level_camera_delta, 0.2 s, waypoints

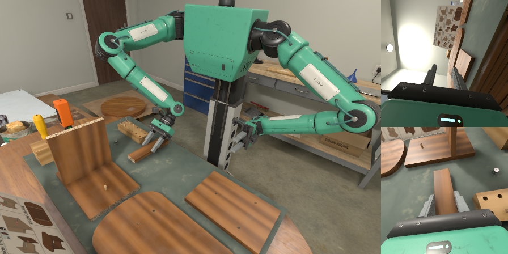R -150 552 708, -50 64 -58, -76 -1 65, 49. L 210 468 638, -66 0 -75, -1 100 1, 40. Base. Camera 772, 3 53 85, 100 -6 0

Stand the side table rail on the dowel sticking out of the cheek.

R487450471525470524490 L501500500 B500500500
